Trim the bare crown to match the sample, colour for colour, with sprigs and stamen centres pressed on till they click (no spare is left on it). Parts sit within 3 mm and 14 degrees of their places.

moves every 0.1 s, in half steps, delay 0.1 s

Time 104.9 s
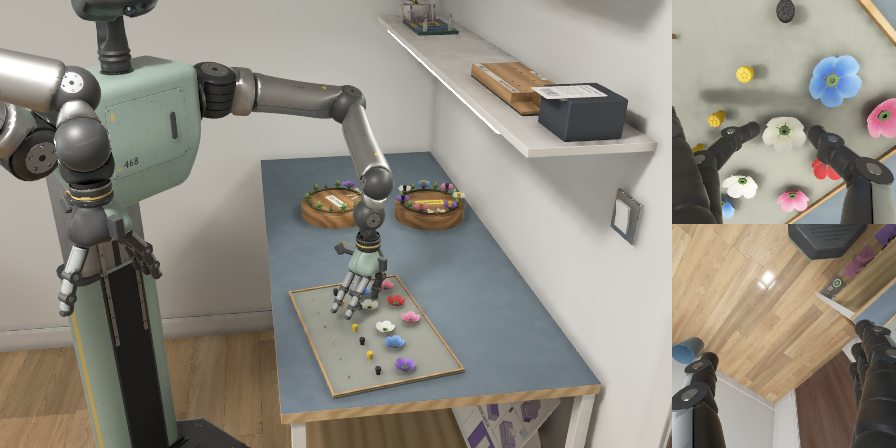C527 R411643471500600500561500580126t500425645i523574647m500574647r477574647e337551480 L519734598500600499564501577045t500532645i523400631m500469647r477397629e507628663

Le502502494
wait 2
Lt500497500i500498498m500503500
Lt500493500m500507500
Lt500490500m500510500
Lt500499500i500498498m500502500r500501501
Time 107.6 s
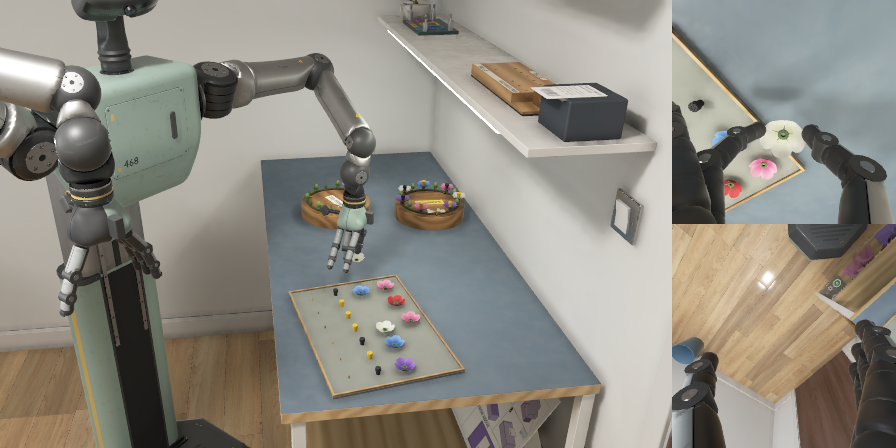C527 R411643471500600500561500580126t500425645i523574647m500574647r477574647e338551480 L512723641500600498542502591034t500527645i523403634m500475647r477401632e484614700

L476488603500484500500e426474553
L476488605500482500500
L478488604500482500500
L476488605500484500500
L477488601500484500500
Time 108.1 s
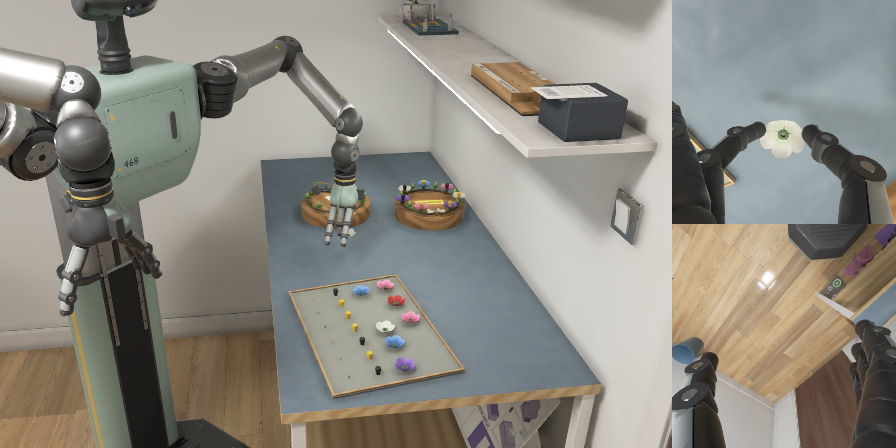C527 R411643471500600500561500580126t500425645i523574647m500574647r477574647e338551480 L506720671500600499526501597034t500527645i523403634m500475647r477401632e463606714

L478486604500482500500
L476486603500482500500e440480515
L476488603501484498500e441484513
L478488604501484498500e452484508
L477486608502482501500e464484505
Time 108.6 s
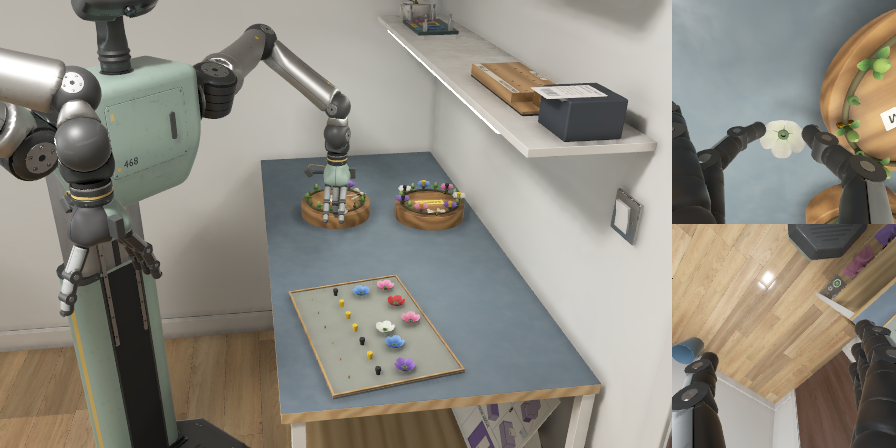C527 R411643471500600500561500580126t500425645i523574647m500574647r477574647e338551480 L501717700501600498510502599034t500527645i523403634m500475647r477401632e445599720

L476486603502482501500e468490504
L476488603500482500500
L476488603500484500500
L475486607502484501500
L476486603502482499500
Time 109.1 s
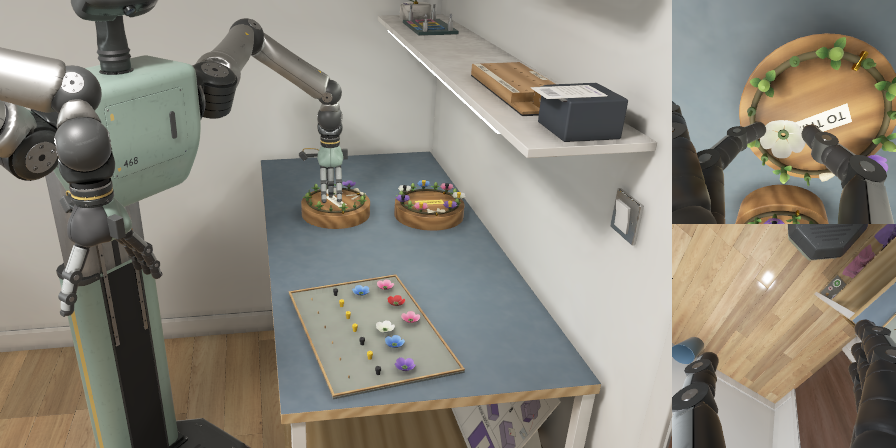C527 R411643471500600500561500580126t500425645i523574647m500574647r477574647e338551480 L496714729500600499494501600034t500527645i523403634m500475647r477401632e438596721

L478488604501482498500
L477492601500484500500
L481508580502486501500
L487522555502490499500
L495524526501494498500
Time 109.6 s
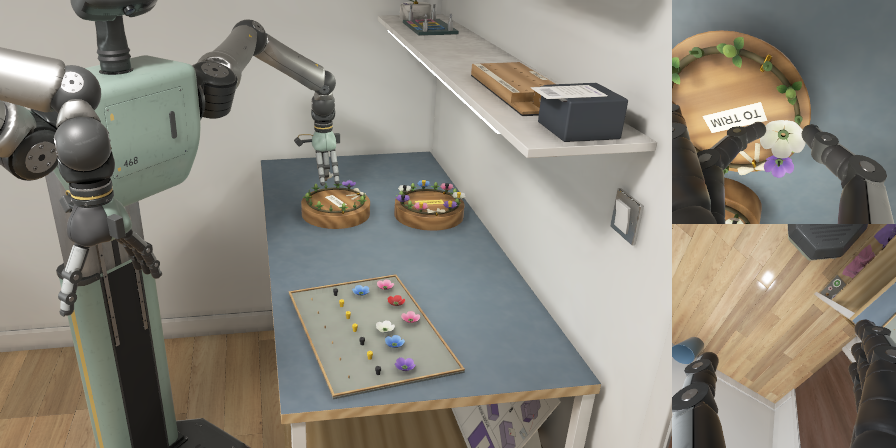C527 R411643471500600500561500580126t500425645i523574647m500574647r477574647e338551480 L491713757500600499478501598034t500527645i523403634m500475647r477401632e440597720

L496518507
L497508497502500501500
L497500497
hold
hold
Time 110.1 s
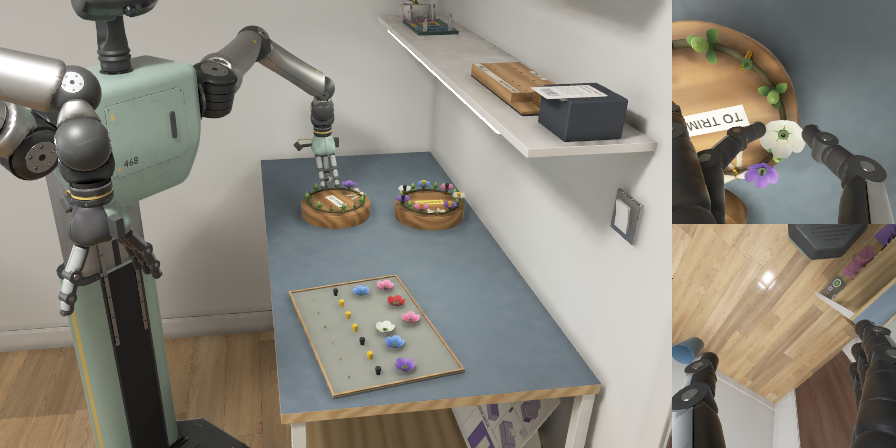C527 R411643471500600500561500580126t500425645i523574647m500574647r477574647e338551480 L491718760501600499476501597034t500527645i523403634m500475647r477401632e442601721

L498502501
L498506501
L498508499
L497506497
hold
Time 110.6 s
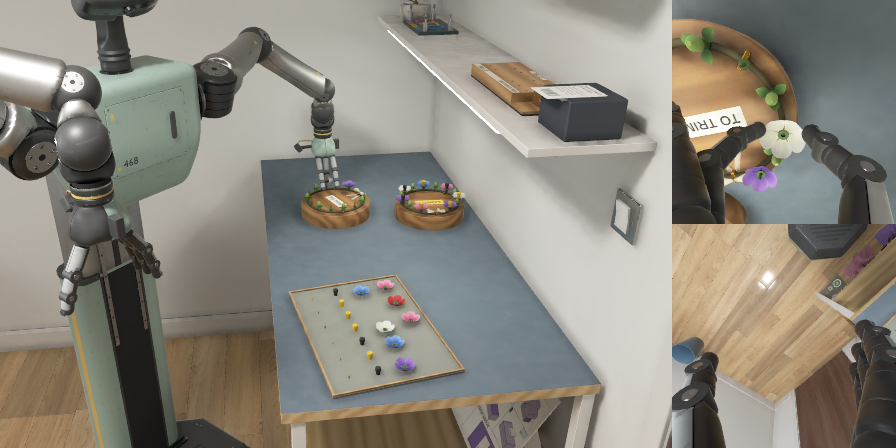C527 R411643471500600500561500580126t500425645i523574647m500574647r477574647e338551480 L490719760501600499476501597034t500527645i523403634m500475647r477401632e443602721

L498500499
hold
hold
L498504499
L498510499
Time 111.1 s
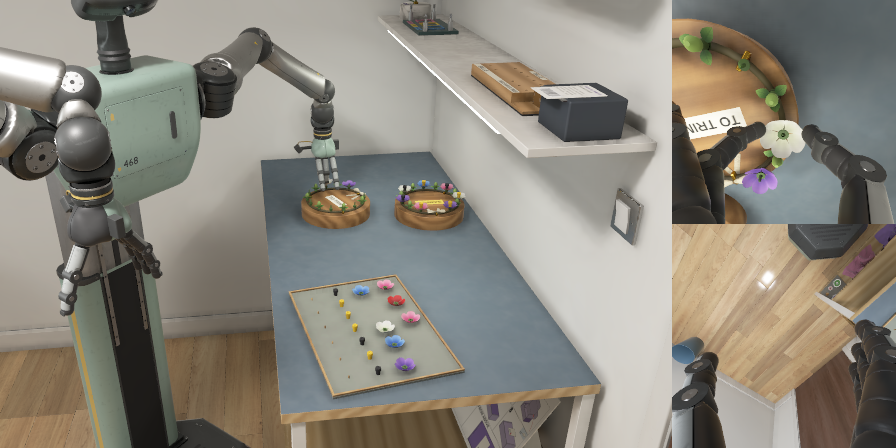C527 R411643471500600500561500580126t500425645i523574647m500574647r477574647e338551480 L491720760501600499476501597034t500527645i523403634m500475647r477401632e443602721

L498508499
hold
hold
hold
hold
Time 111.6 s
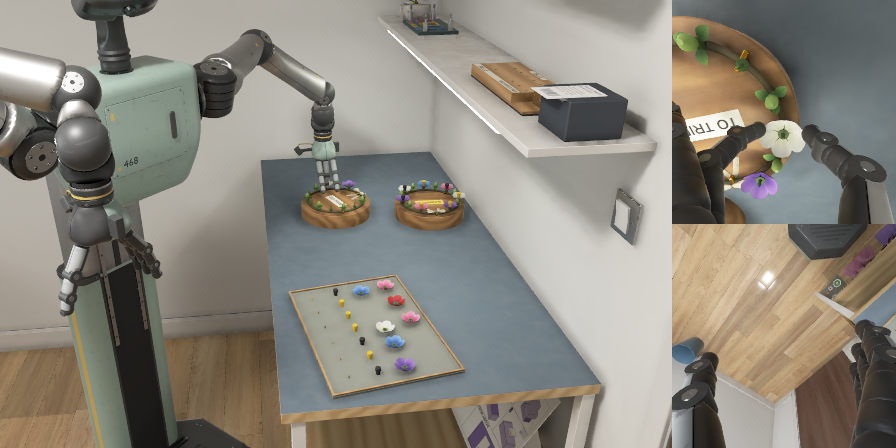C527 R411643471500600500561500580126t500425645i523574647m500574647r477574647e338551480 L491722760501600499476501597034t500527645i523403634m500475647r477401632e443603720

L496498499
hold
L496498499
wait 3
Lt500499500i500498499m500501500
Lt500499500i500499500m500500501
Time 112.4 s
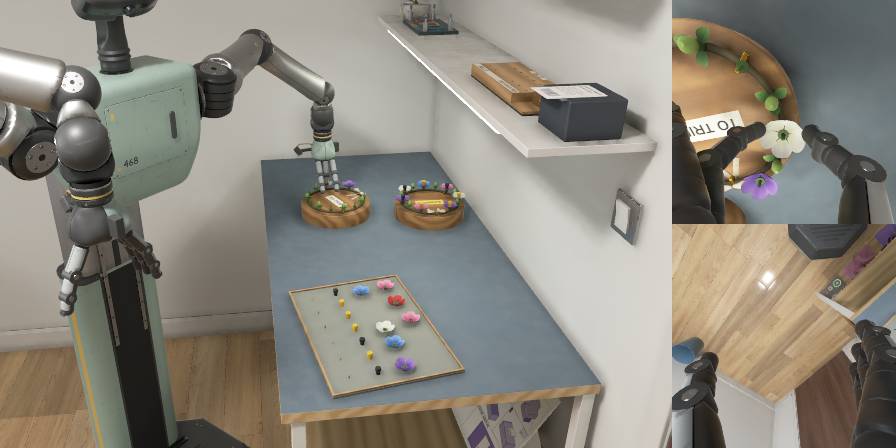C527 R411643471500600500561500580126t500425645i523574647m500574647r477574647e338551480 L490721760501600499476501597034t500527645i523403634m500475647r477401632e443603721

Lt500501500m500499500
L498496499
L498482499t500502500m500499499
L497468497498502499500t500502500m500498500e487486501
L500460485498508499500t500505500i500498498m500495500r500499499e485480500
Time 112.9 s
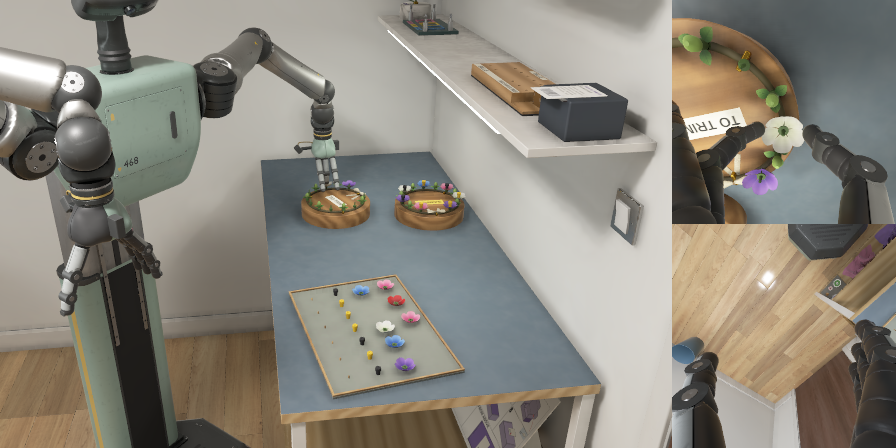C527 R411643471500600500561500580126t500425645i523574647m500574647r477574647e338551480 L490719760501600499476501597037t500528645i523403634m500473647r477401632e443602721

L506460469500516500500i500496497r500498498
L517472438500524500500r500497498
L526486412500530500500r500497498
L531500401500538500500i500496496
L530508396500544500500i500496496
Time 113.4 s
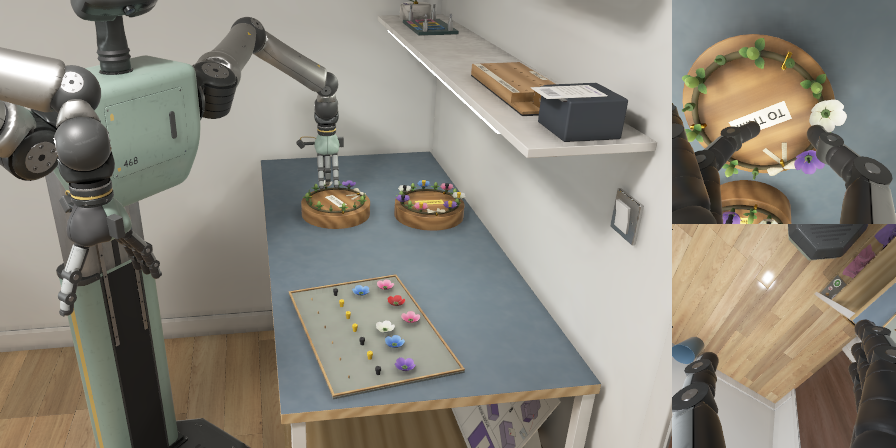C527 R411643471500600500561500580126t500425645i523574647m500574647r477574647e338551480 L495712744501600499497501600045t500532645i523401633m500469647r477397629e439595720

L529510398500546500500e519500497
L529510398498546499500e526506497
L529508398498546499500e533506494
L529508400500546500500e537508493
L529510398500546500500
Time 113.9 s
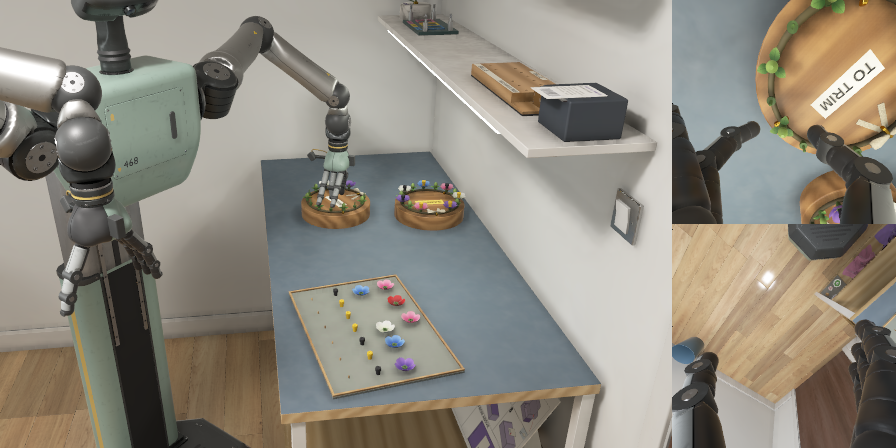C527 R411643471500600500561500580126t500425645i523574647m500574647r477574647e338551480 L503715715500600499540501591046t500532645i523401633m500469647r477397629e445594719

L530510396498546499500
L530510396498546499500
L529510398500546500500
L529510400500546500500
L529510398500546500500
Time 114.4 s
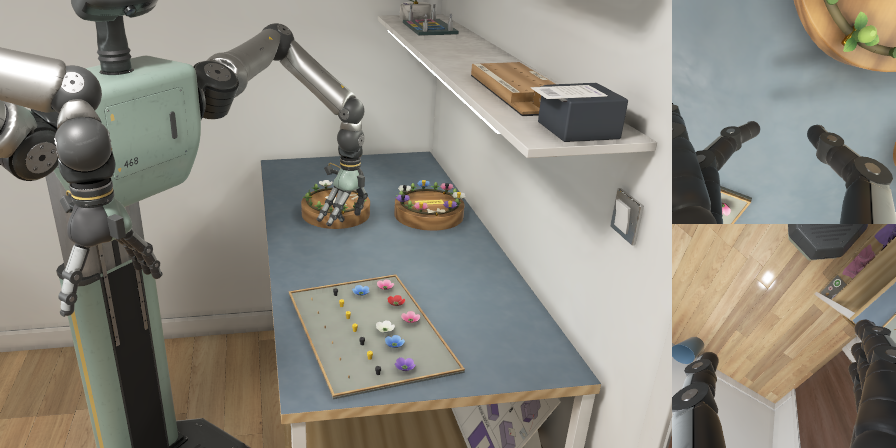C527 R411643471500600500561500580126t500425645i523574647m500574647r477574647e338551480 L512719687500600499576501565046t500532645i523401633m500469647r477397629e459598715

L529508398500546500500
L529508398500546500500
L529510398500546500500
L529510398500546500500
L529510398498546499500
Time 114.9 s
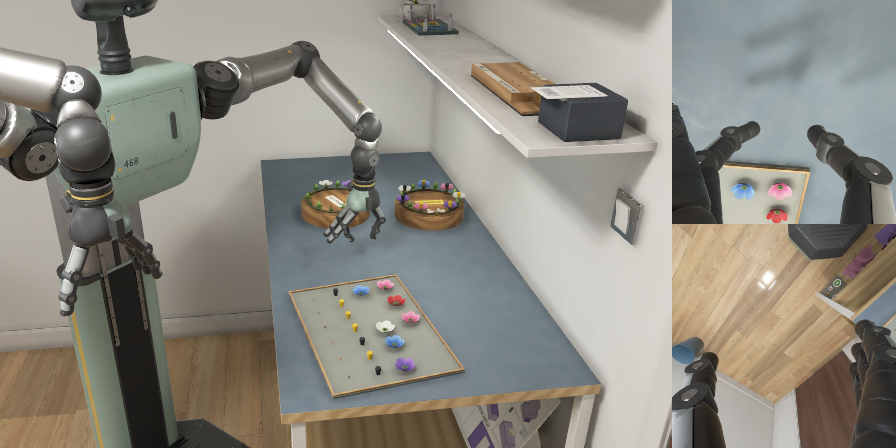C527 R411643471500600500561500580126t500425645i523574647m500574647r477574647e338551480 L520722658499600499597501526046t500532645i523401633m500469647r477397629e477609706

L529510398498546499500
L529510398501544498500
L528508402501540498500e560536429
L527508406500536500500
L524510417500530500500
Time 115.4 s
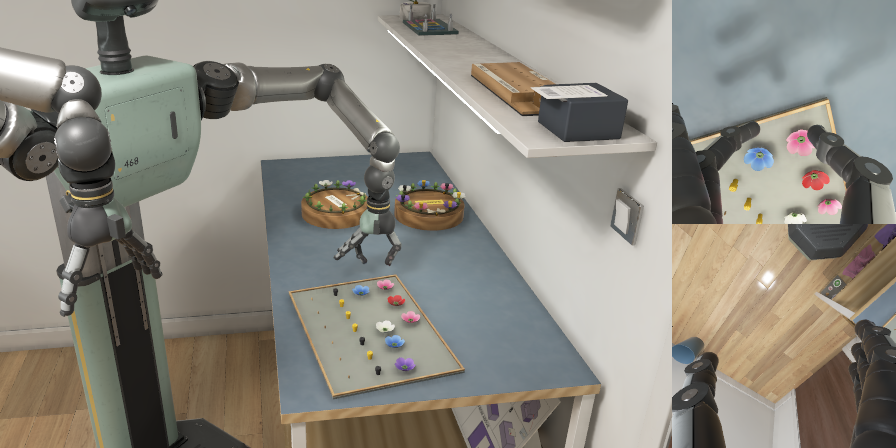C527 R411643471500600500561500580126t500425645i523574647m500574647r477574647e338551480 L528725630499600499599501484046t500532645i523401633m500469647r477397629e493620690

L516518440501524498500
L509520465501518498500
L502514486
hold
hold
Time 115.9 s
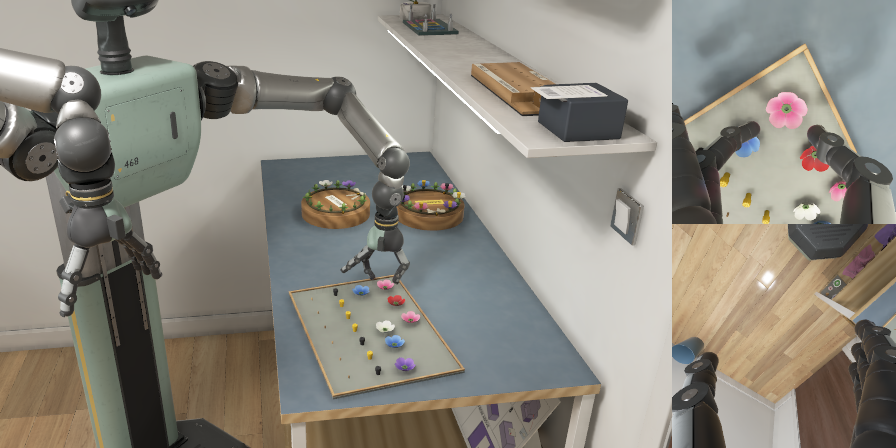C527 R411643471500600500561500580126t500425645i523574647m500574647r477574647e337551480 L531729619499600500595501468046t500532645i523401633m500469647r477397629e501626677

hold
L500518500
L500536500500498500500
L498530501
L498514501
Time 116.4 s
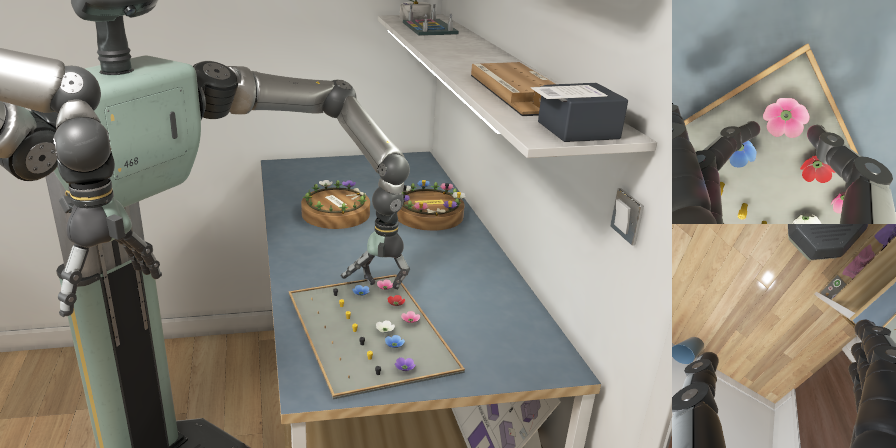C527 R411643471500600500561500580126t500425645i523574647m500574647r477574647e337551480 L532734619499600500595501469046t500532645i523401633m500469647r477397629e501628676

hold
hold
hold
L498498499
Lt500497500m500502500
Lt500494500m500506500
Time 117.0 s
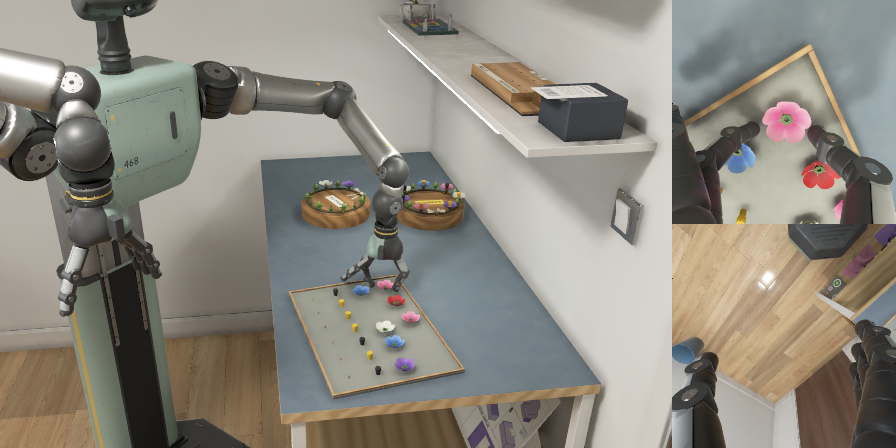C527 R411643471500600500561500580126t500425645i523574647m500574647r477574647e337551480 L532735619499600500595501469046t500532645i523401633m500469647r477397629e501628676

Lm500509500
Lt500494500m500506500
Lt500494500m500506500
Lt500498499i500496497m500502499
Li500497497r500501501
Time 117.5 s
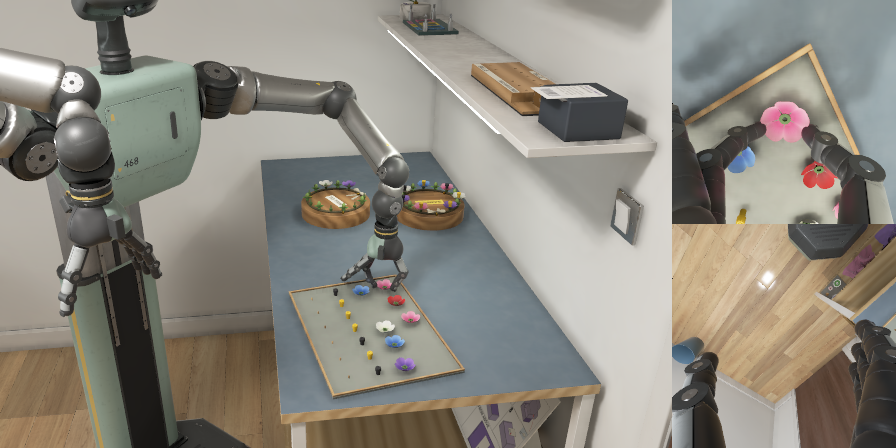C527 R411643471500600500561500580126t500425645i523574647m500574647r477574647e337551480 L532735619499600500595501469033t500526646i523401633m500475648r477397629e501628676

Li500498498
Lr500502501
Li500501501
hold
Li500502502r500501501
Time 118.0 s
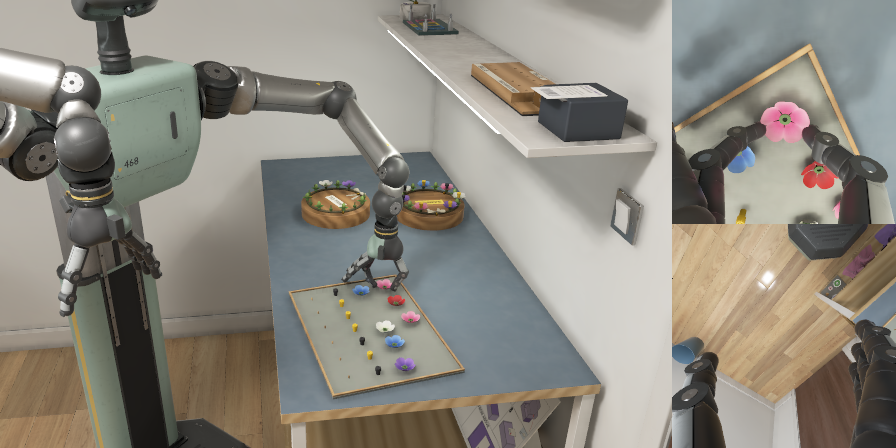C527 R411643471500600500561500580126t500425645i523574647m500574647r477574647e337551480 L532735619499600500595501469034t500527645i523399631m500475647r477400631e501628676

L498488501
L497474503
L493464512500498500500i500499499
L484462529500496500500
L472468559500496500500
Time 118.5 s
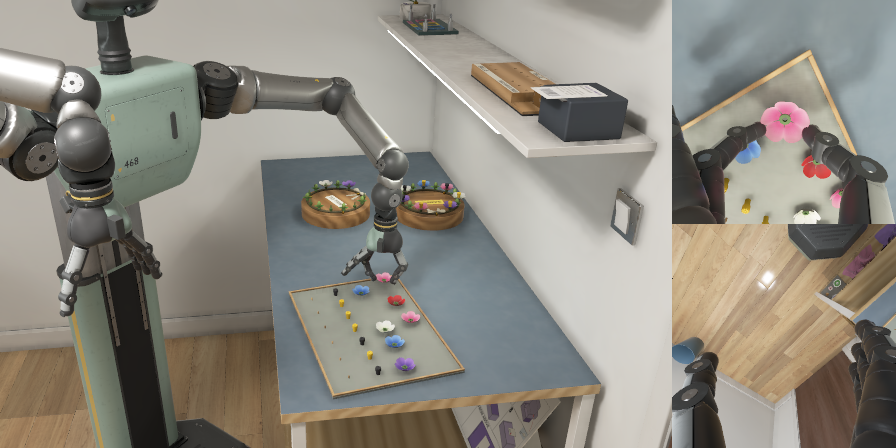C527 R411643471500600500561500580126t500425645i523574647m500574647r477574647e337551480 L531730621500600500595500470034t500527645i523401632m500475647r477401632e500626678

L461476585500494500500i500501500
L456482596
L456484596498496499500
L456486594499494502500
L456486594499494502500
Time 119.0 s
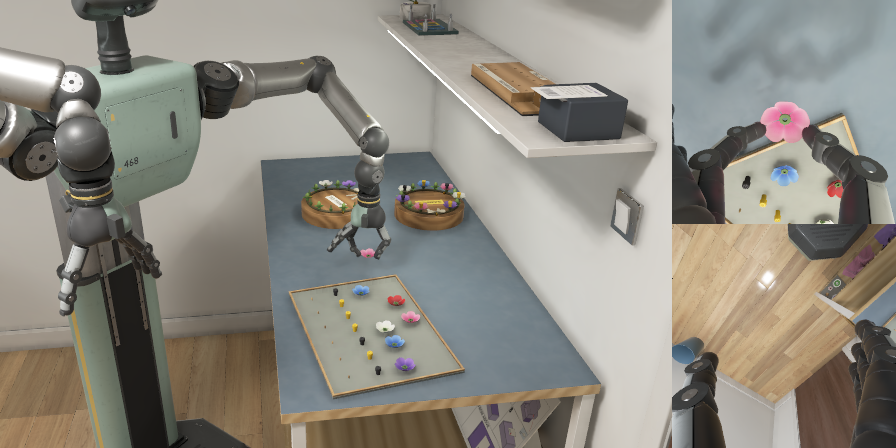C527 R411643471500600500561500580126t500425645i523574647m500574647r477574647e337551480 L521724645500600499597500474034t500527645i523402632m500475647r477401632e487617697

L456486594500494500500
L456486594500494500500e434458546
L456484594500496500500e431462540
L456484594500496500500e431458535
L454486595500494500500e433458527
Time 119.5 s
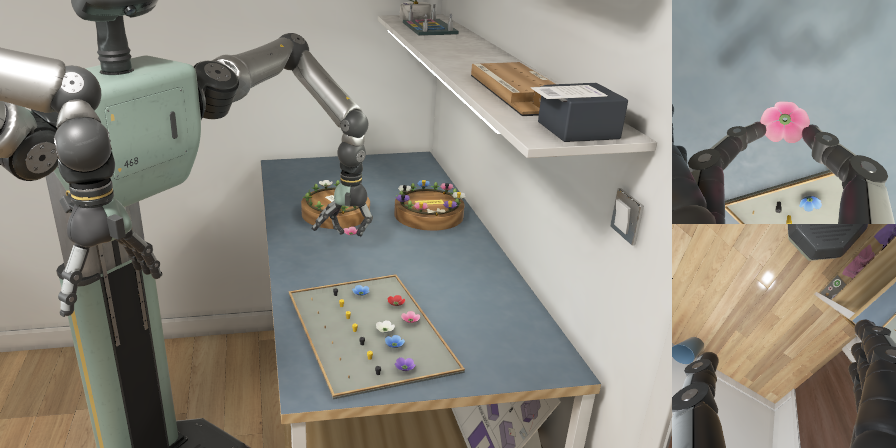C527 R411643471500600500561500580126t500425645i523574647m500574647r477574647e338551480 L510721671500600500598500479034t500527645i523401632m500475647r477401632e469604711

L456486594500494500500e436458522
L454486595500494500500e435462518
L456484596e436464514
L456484596500496500500
L456484594500494500500
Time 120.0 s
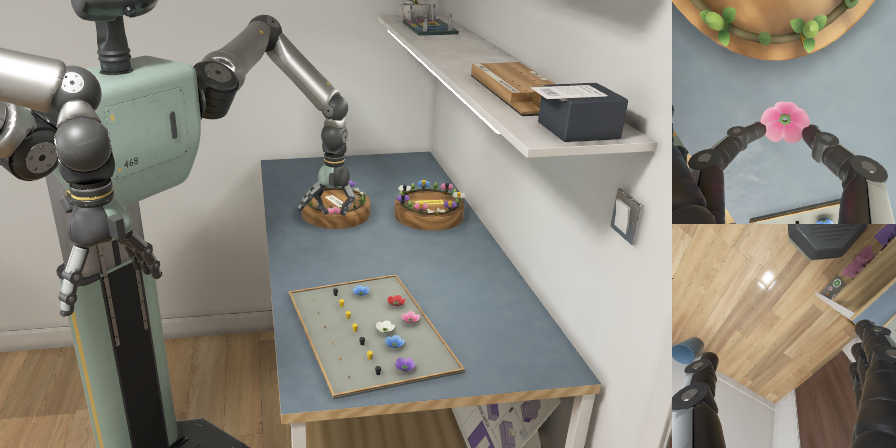C527 R411643471500600500561500580126t500425645i523574647m500574647r477574647e338551480 L498717698500600500599500484034t500527645i523401632m500475647r477401632e451593717

L456486594500494500500
L457486592500494500500e456480503
L456484594500494500500e456484503
L454484595501494498500
L454486595
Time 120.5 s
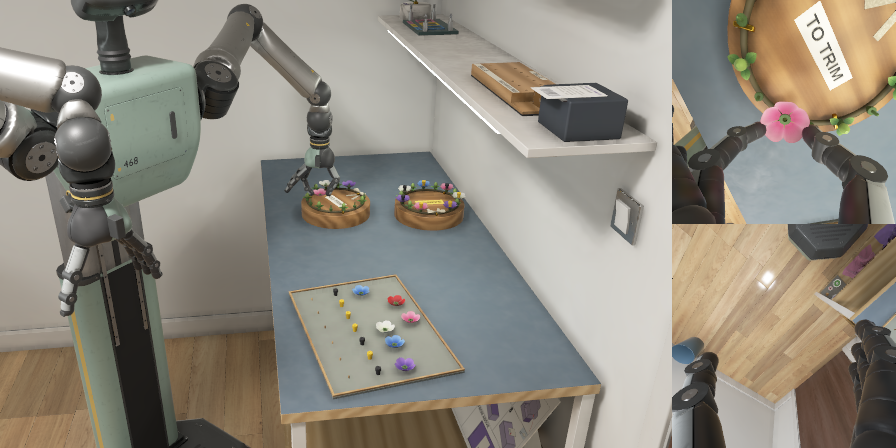C527 R411643471500600500561500580126t500425645i523574647m500574647r477574647e338551480 L487713724500600499599500490034t500527645i523401632m500475647r477401632e438586718

L456490594502496501500
L466506572
L477522548500496500500e500520506
L487524524e502524507
L496518507
